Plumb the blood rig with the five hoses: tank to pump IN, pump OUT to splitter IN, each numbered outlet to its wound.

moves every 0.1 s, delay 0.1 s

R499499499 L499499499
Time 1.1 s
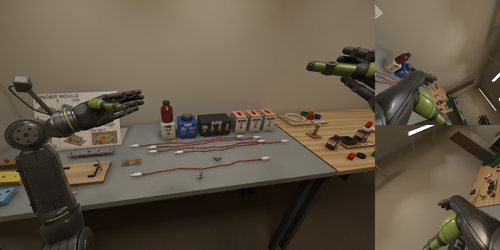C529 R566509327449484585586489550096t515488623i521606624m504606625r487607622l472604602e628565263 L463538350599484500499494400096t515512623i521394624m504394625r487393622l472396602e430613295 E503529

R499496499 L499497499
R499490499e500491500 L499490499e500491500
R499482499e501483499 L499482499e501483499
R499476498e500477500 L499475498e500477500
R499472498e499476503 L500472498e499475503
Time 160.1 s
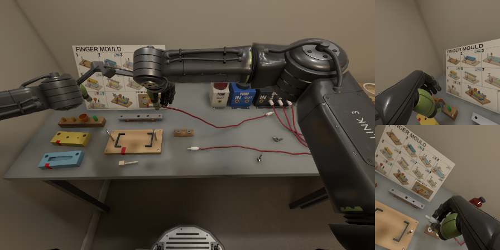C550 R475593351492600501506500600009t516534624i522557627m503557625r488550621l472550609e554540315 L410590360491588546575537445025t515473624i521434625m504433625r488433621l473431609e377545273 E500550

R486518461500502500500e481518501
R485520461500502500500e477521500
R485520462500502500500
R486520462499502500500
R488521465499502500500e478527496 Le500499500
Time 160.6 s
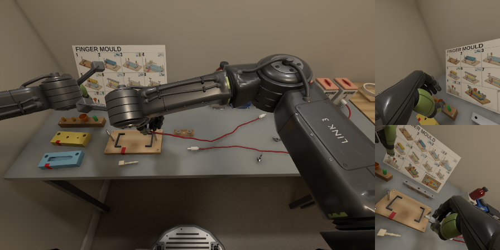C550 R466603330492600501510500599009t516534624i522557627m503557625r488550621l472550609e544548315 L410590360491588546575537445025t515473624i521434625m504433625r488433621l473431609e377545273 E500550

R494524472500502500500e485531497
R501527483500502500500e493530497
R508532495500502500500e503537497
R513536503500502500500e512544496
R516537507500502500500e516545494
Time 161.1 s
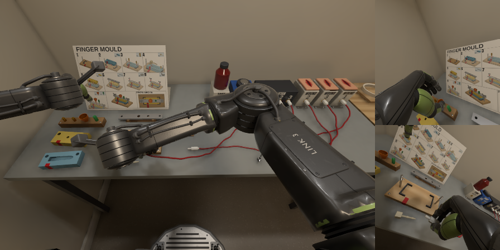C550 R464618319492600501514500599009t516534624i522557627m503557625r488550621l472550609e538564313 L410590361491588546575537445025t515473624i521434625m504433625r488433621l473431609e378544273 E500550

R515534508500502500500e516541492
R512529506e514534491
R508524504e509529490
R504518502e505520492
R502514500e502515493
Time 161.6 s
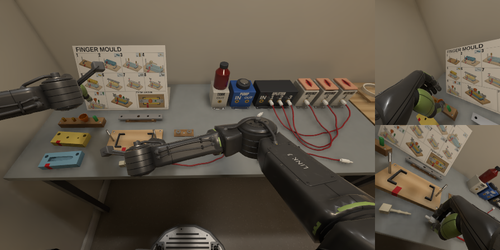C550 R470636322493600501517500599009t516534624i522557627m503557625r488550621l472550609e546585309 L410590361491588546575537445025t515473624i521434625m504433625r488433621l473431609e377544273 E500550

R501508499e500512494
R501504499500501501500e500510495
R501502499
hold
hold
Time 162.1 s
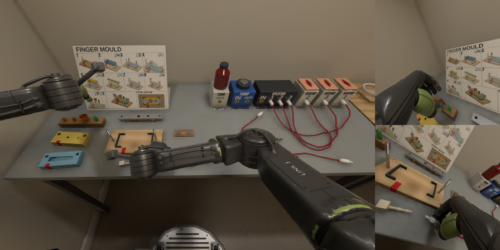C550 R471641323492600501517501598009t516534624i522557627m503557625r488550621l472550609e547591306 L410590361491588546575537445025t515473624i521434625m504433625r488433621l473431609e377544273 E500550

Rt504537483m502489495
R501498499t502528489i498483493m501493497r500502500l499504500
Rt500509497i499498498m501502499r500510501l499509500
R501498499t499495500i500508499m500508500r500511500l500516500
Rt499492500i500509498m501508499r500509500
Rt499491500i500508498m500507499r500509500l500509500
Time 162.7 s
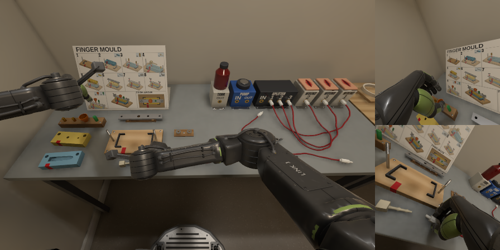C550 R471641323492600501517500598015t515533624i521562626m504563625r488559621l472562610e547591306 L410590361491588546575537445025t515473624i521434625m504433625r488433621l473431609e377544273 E500550

Rt500495501i500504500m500503500l501505500
Rt500499500i500501500
Rm500499500
Ri500499500m500499500
R501498499
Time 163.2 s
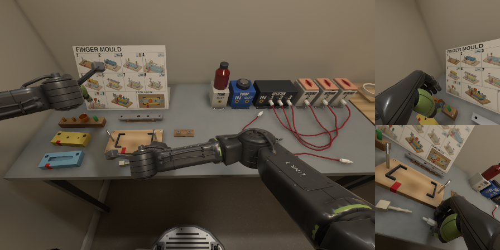C550 R471641323492600501517500598025t515527624i521567625m504567625r488567621l473569609e547591306 L410590361491588546575537445025t515473624i521434625m504433625r488433621l473431609e377544273 E500550

R501493499
R501487499
R502477499501501500500
R504468499502502500500
R510463501503504500500e501484508
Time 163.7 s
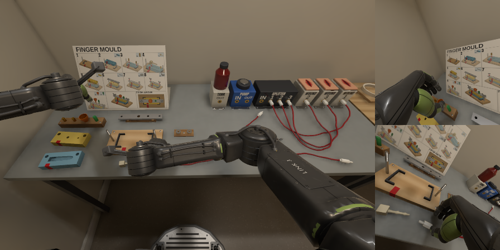C550 R471633323492600502518500598025t515527624i521567625m504567625r488567621l473569609e547589307 L410590361491588546575537445025t515473624i521434625m504433625r488433621l473431609e377544273 E500550

R518464503504506500500e506476511
R529470505505508500500e515467514
R538477508506510500500e523462514
R545481510506511499500e529459512
R548482511507511499500e531456509
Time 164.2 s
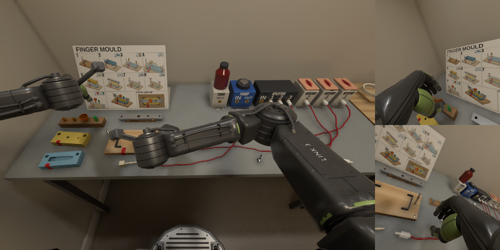C550 R485617326493599513532490594025t515527624i521567625m504567625r488567621l473569609e553575313 L410590361491588546575537445025t515473624i521434625m504433625r488433621l473431609e377544273 E500550

R548483511507511500500e532455505
R548484511507511500500e530455501
R548484511506511499500e529454497
R548483511506511499500e527454493
R548483511507511500500e528463490
